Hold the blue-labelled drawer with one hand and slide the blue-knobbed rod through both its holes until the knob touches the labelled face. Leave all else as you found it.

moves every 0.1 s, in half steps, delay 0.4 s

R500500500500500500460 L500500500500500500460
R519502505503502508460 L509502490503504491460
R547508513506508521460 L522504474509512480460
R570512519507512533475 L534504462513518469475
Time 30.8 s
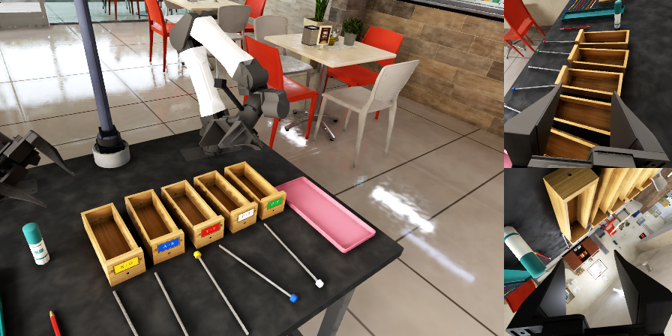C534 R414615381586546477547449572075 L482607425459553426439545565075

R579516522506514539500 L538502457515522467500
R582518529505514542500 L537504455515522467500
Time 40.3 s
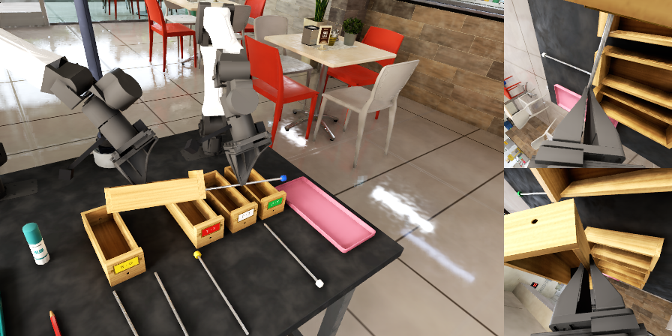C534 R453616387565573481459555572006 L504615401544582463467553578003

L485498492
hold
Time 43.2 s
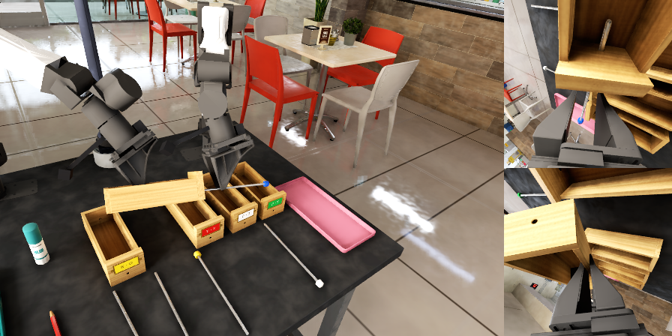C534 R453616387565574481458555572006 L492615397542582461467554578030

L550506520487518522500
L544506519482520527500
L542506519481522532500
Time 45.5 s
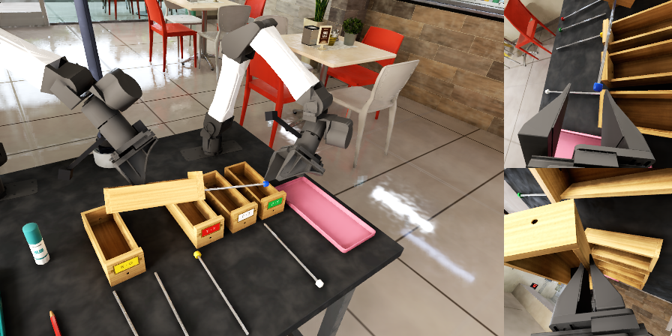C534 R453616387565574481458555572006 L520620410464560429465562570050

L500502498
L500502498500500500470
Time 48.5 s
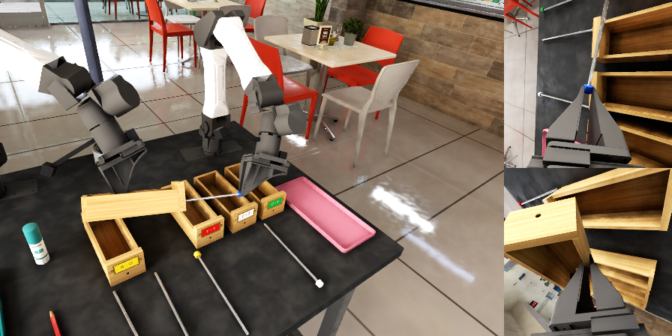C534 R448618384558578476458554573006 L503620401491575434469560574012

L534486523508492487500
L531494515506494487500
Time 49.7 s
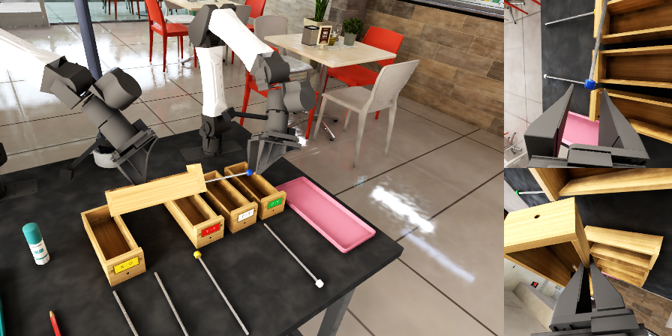C534 R453616387566573482459555573006 L512614410502580440470557576042

L504502501488522526500
L502502502491514518500
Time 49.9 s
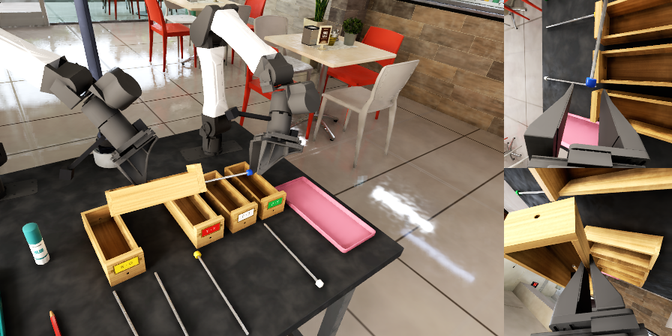C534 R453616387566573482459555573006 L513614410493578437471558576042

hold
hold
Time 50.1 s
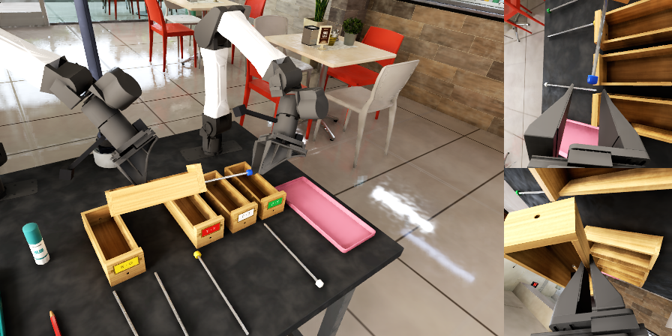C534 R453616387566573482459555573006 L513614410482574435471559575042

hold
L490498500500502500488
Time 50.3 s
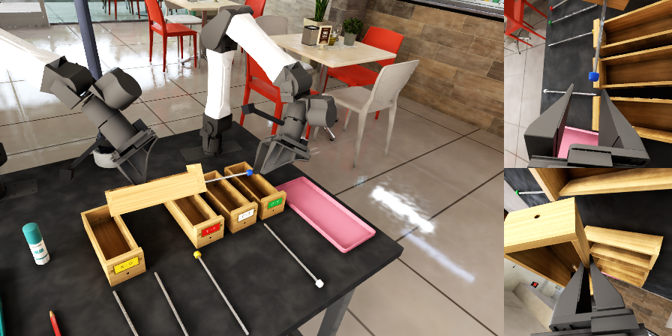C534 R453616387566573482459555573006 L514615410472570434472560575042

L482500499
L479500497
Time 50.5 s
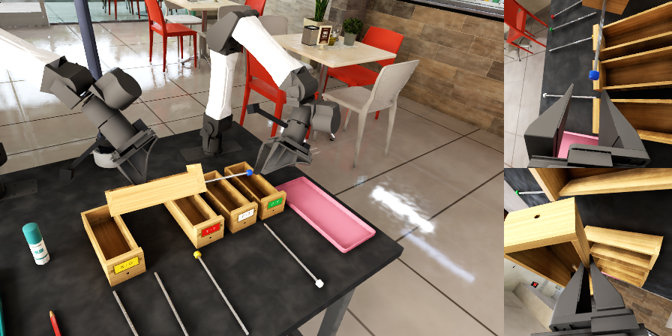C534 R453616387566573482459555573006 L514615410470569434471560575042

L481500497
L488498498
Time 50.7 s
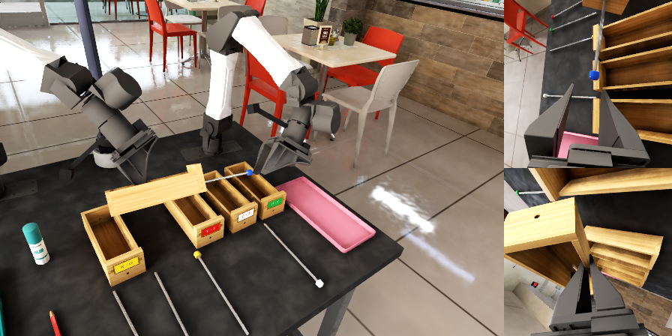C534 R453616387566573482459555573006 L513615410470569434472560575038

hold
L498500498
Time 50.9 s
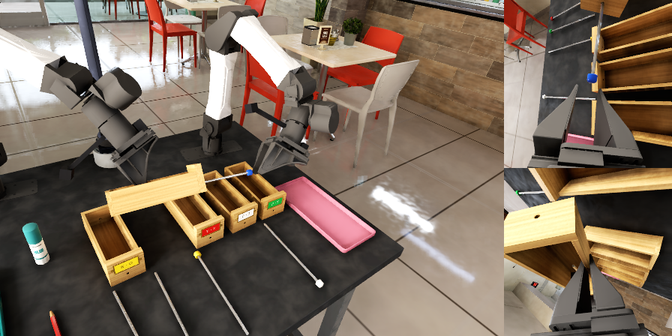C534 R453616387566573482459555573006 L511615410470569434472560575030

hold
L500500500500498500470
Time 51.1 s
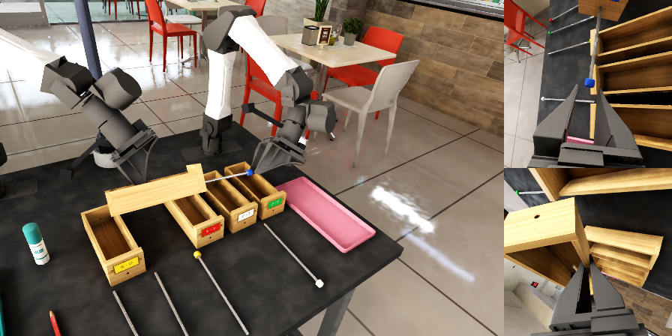C534 R453616387566573482459555573006 L510615410469569434472560575030

L502500500
hold
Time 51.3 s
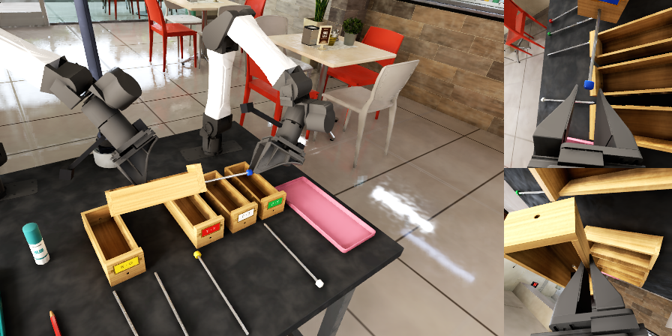C534 R453616387566573482459555573006 L509614410469568434472560575030

hold
hold
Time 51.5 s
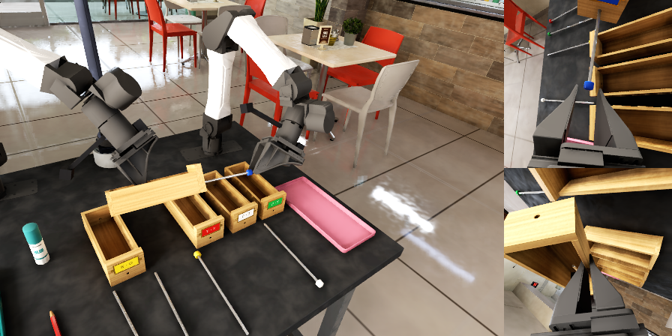C534 R453616387566573482459555573006 L509614410470568434472560575028

hold
L495498497502500498500
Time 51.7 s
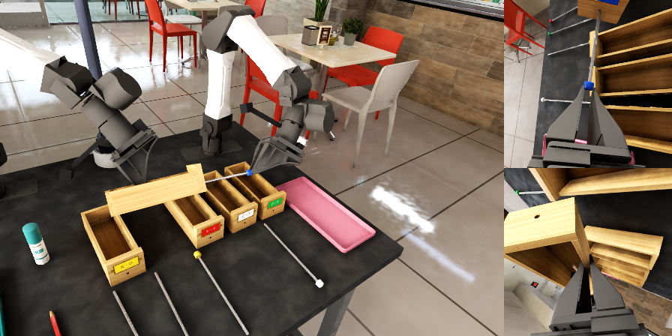C534 R453616387566573482459555573006 L509614410470568434471560575012

L491496493501500496500
L482498491
L474500488
L469502483
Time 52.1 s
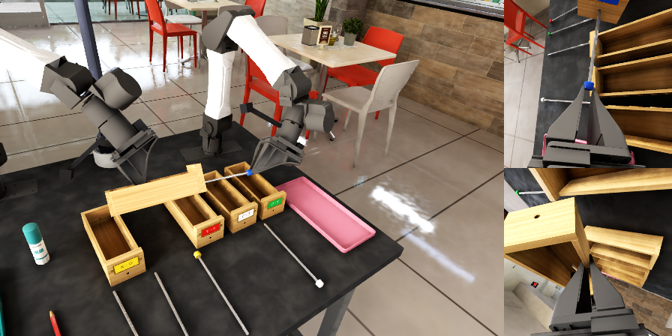C534 R453616387566573482459555573006 L509614410470569434472560575012

L465502482
L464502480
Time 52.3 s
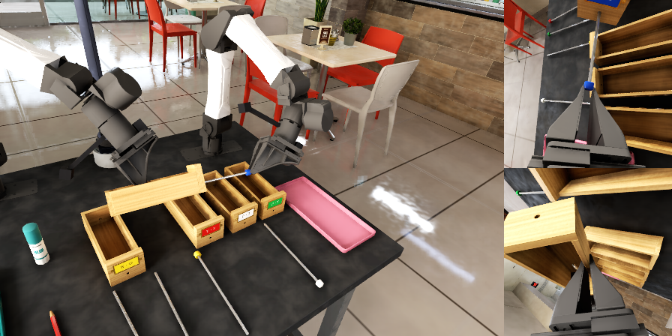C534 R453616387566573482459555573006 L508614409471569434472560575012

L465502482
L476502490
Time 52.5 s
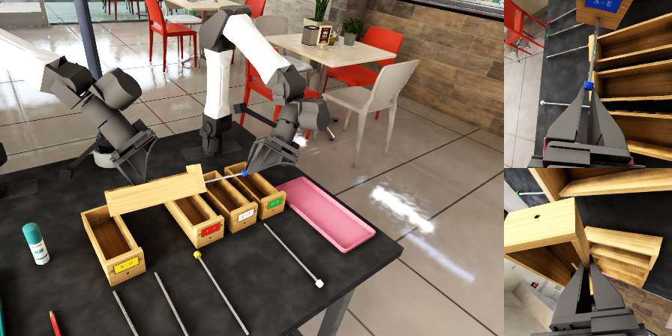C534 R453616387565573482459555573006 L505614407471569434472560575012

L489502496
hold
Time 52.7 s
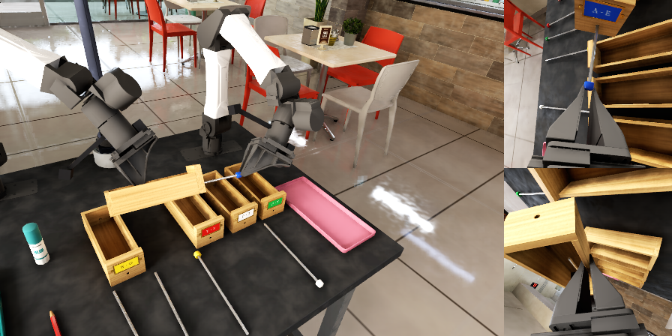C534 R453616387565574482459555573006 L501614405471569434472560575012

hold
L485502494
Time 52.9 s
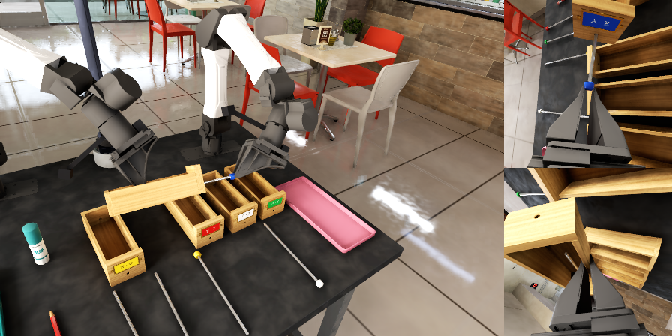C534 R453616387565574481459555573006 L499614404471569434472560575012

L471504486
L465504483502498500500
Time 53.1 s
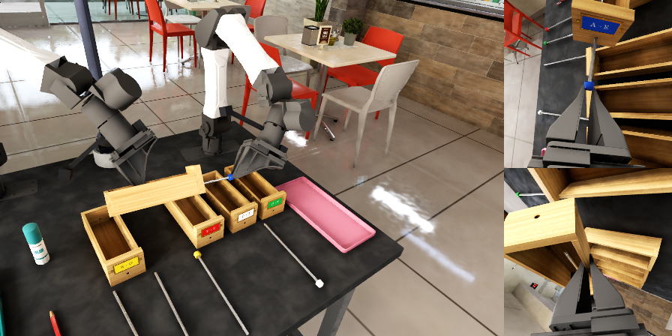C534 R453616387565574481459555573006 L499614404471569434472560575012

L465502483
L467502485
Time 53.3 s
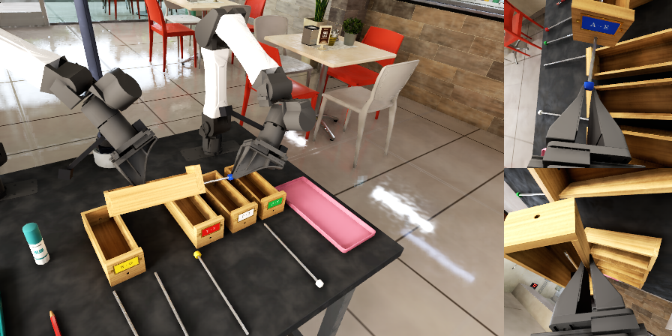C534 R453616387565574481458555573006 L498614403471569434472560575012

L471504486500498500500
L480504491
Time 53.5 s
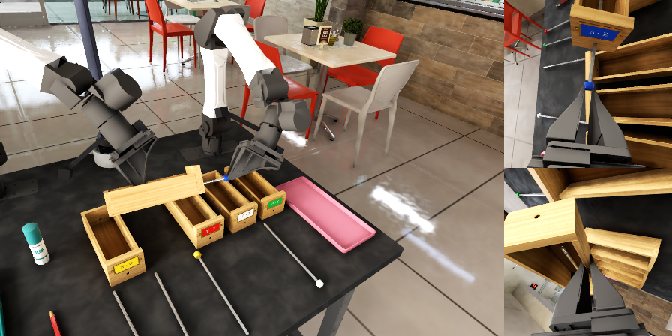C534 R453616387564574481458555573006 L494614401471569434472560575012

hold
hold
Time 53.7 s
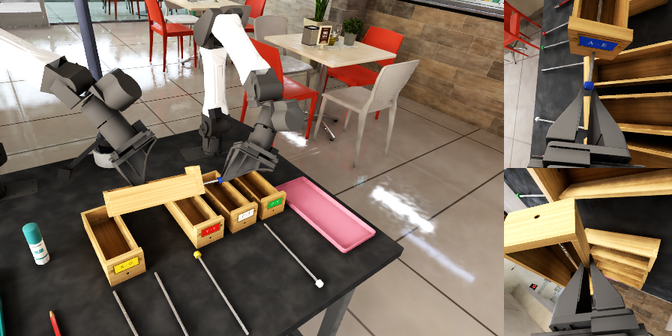C534 R452616387564574481458554573006 L491614400471569434472560575012

L500502500502500498500
hold
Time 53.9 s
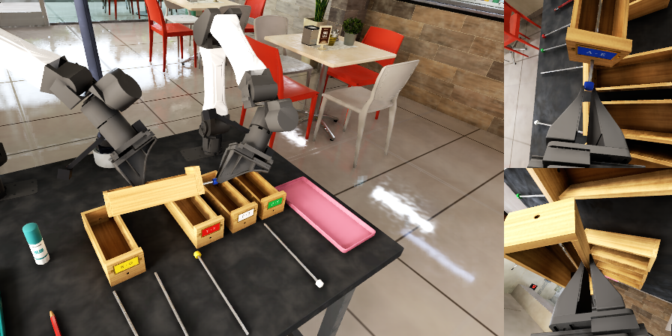C534 R452617387564574481458554573006 L489614399471569433471560574012

hold
L502504502500498500500
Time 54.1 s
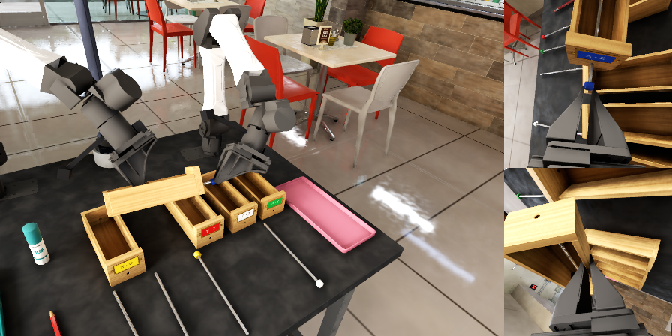C534 R452617387564574481458554573006 L489614399471569433471560574012

L500504500500498502500
L496504499
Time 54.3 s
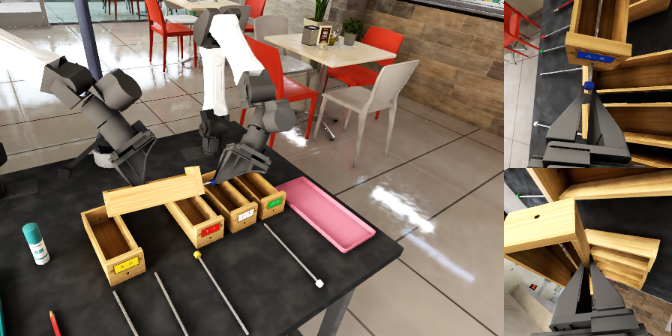C534 R452617387564574481458554573006 L489614399471569433471560575012

L493502497
L493502497
L493502497
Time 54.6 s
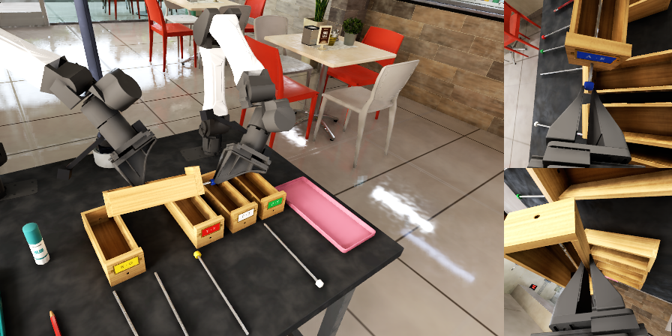C534 R452617387564574481458554573006 L489615399471569433471560574012

L493502497
L491502497
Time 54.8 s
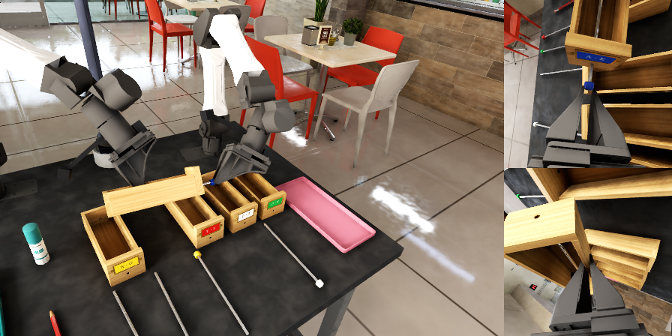C534 R452617387564575481458554573006 L488615398471568433470560574012

L491502495
L489502494
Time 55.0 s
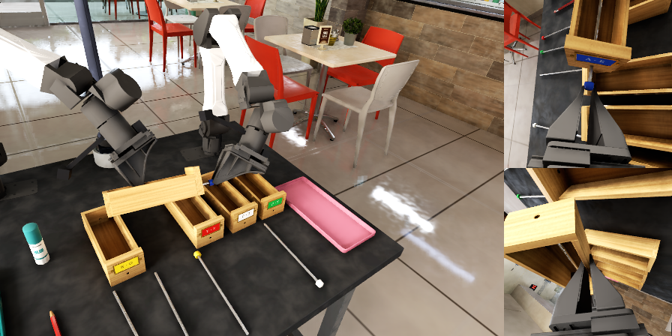C534 R452617387564575481458554573006 L488615398471568433470560574012

L485502492
L481502493
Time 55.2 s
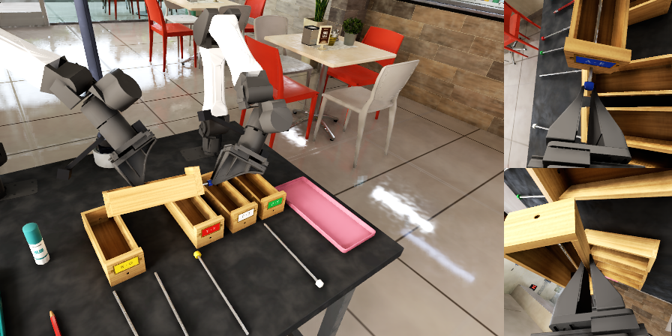C534 R452617387564575481458554573006 L487615398471568433470560574012

L479502495
L477500496
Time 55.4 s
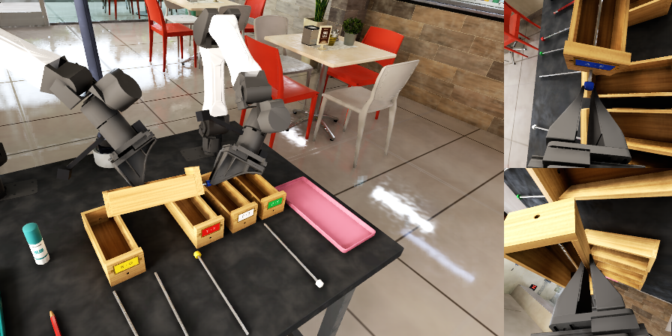C534 R452617387564575481458554573006 L486615397472569433470560574012

L478498500
hold
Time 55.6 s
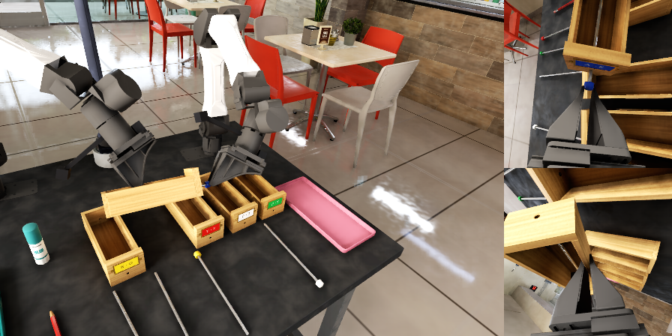C534 R451617386563575480458554573006 L485615396473569433470560574012

hold
hold
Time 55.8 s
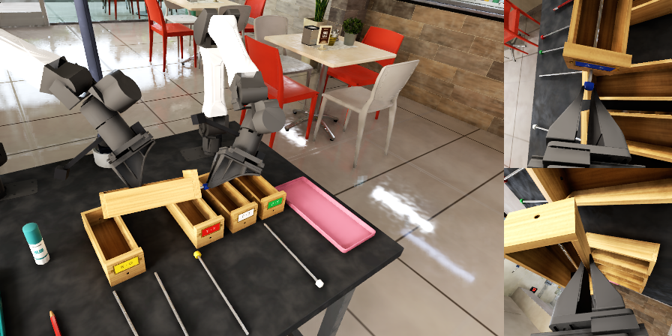C534 R451617386562576480458554573006 L485616395474570433470560574012

L489494508497506509500
L496494511
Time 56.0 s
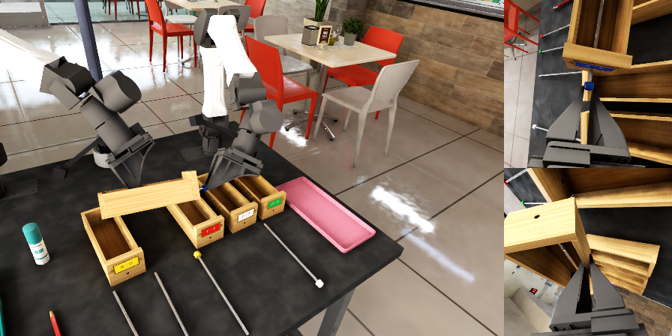C534 R450617386561576479458554573006 L484616395476570433470560574012

L502494512497506509500
L502496510497504509500
L499498506
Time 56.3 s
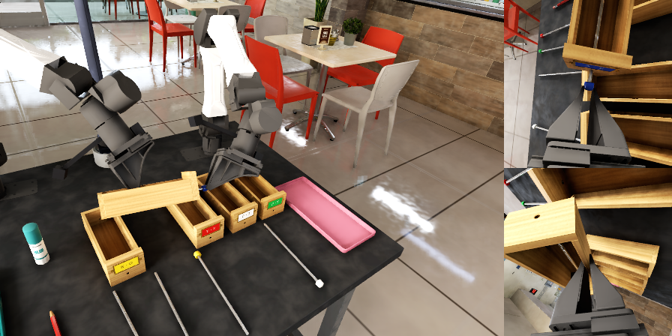C534 R450617386561576479458554573006 L484616395476570433470560574012

L495500505
L488498502499504504500
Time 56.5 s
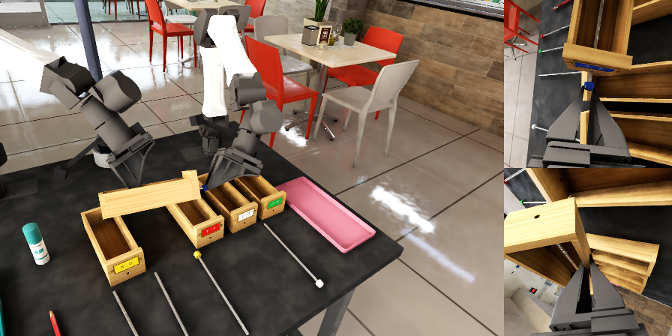C534 R451617386562576480458554573006 L485616396474569432469560573012

L486498498
L481498497
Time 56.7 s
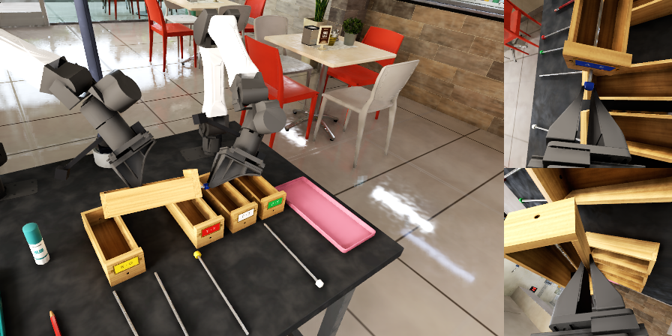C534 R452617386563575481458554573006 L486615396473568432468560573012

L477496496
L475496496501504504500
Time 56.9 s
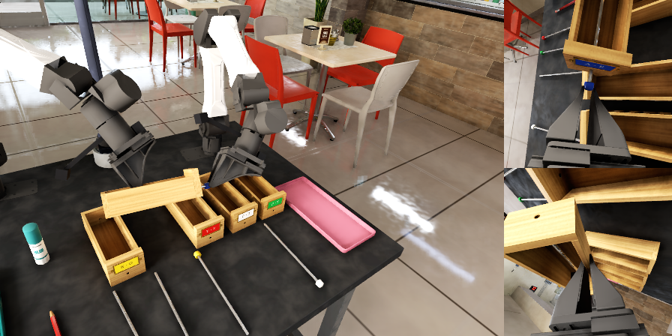C534 R452617386563575481458554573006 L486615396472568432468560573012

L473494498
hold
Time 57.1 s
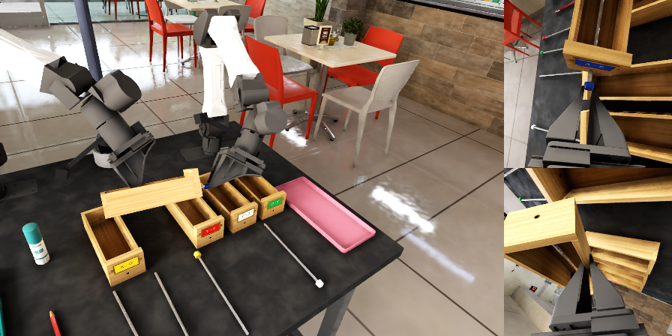C534 R451617386563575480458554573006 L485615396473568432468561573012

L476492502
hold
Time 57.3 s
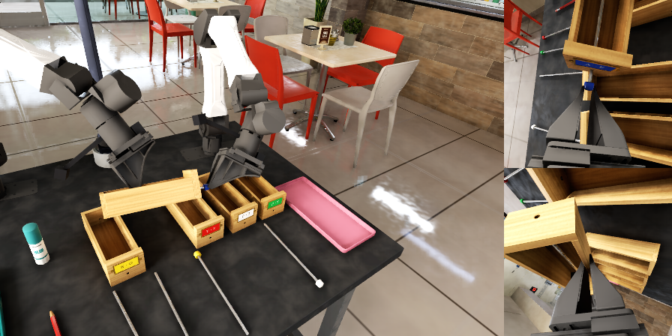C534 R451617386562576480458554573006 L485616395474568432468561573012

hold
L487490510499508506500
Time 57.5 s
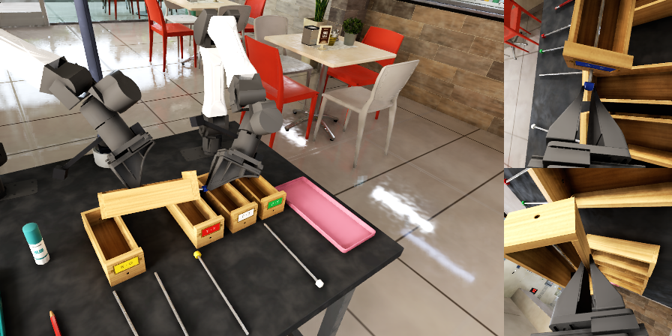C534 R450617386562576479458554573006 L484616394476569432468560573012

L496490515500504502500
L503492518502502500500
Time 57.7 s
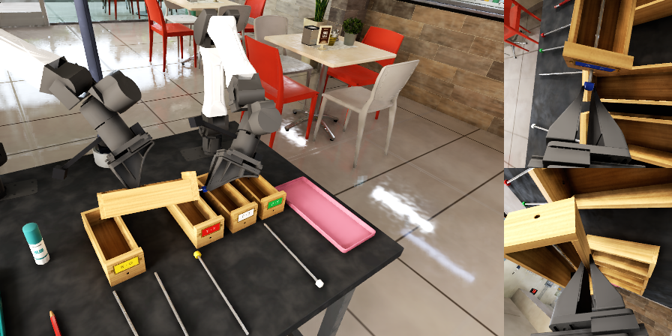C534 R450617386561576479458554573006 L484616394476569432468560573012

L507494517504500497500
L509496517505498493500
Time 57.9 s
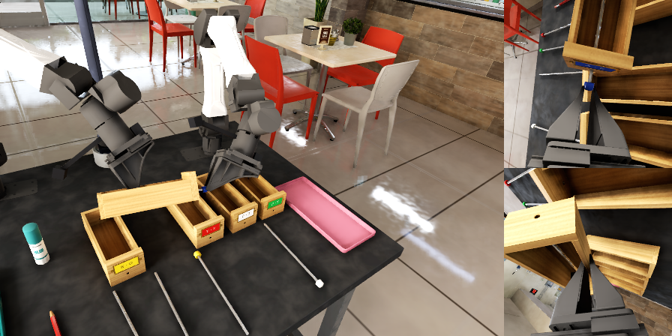C534 R450617386561576479458554573006 L484616394476569432468560573012

L510498514505498493500
L508500511503498495500
